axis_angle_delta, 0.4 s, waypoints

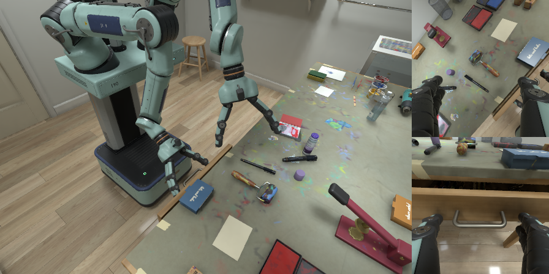R 622 -201 677, 83 -4 -56, -4 -100 0, 152, tips 0 -92 176, 15 91 178, -15 90 178. L 764 -105 924, 46 -12 -88, -68 -69 -26, 152, tips 0 92 177, 15 -91 178, -15 -91 178. Camera 956 -590 1371, -43 60 -68, 79 61 4

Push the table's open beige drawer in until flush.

right position: 3.7 0.0 -0.1; rotation: -0.01 0.67 0.75 0.2; thumb: 0.0 0.0 0.0; index: 0.0 0.0 0.0; middle: 0.0 -0.1 0.0
left position: 0.0 0.0 0.0; thumb: 0.0 0.0 0.0; index: 0.0 0.0 0.0; middle: 0.0 0.0 0.0
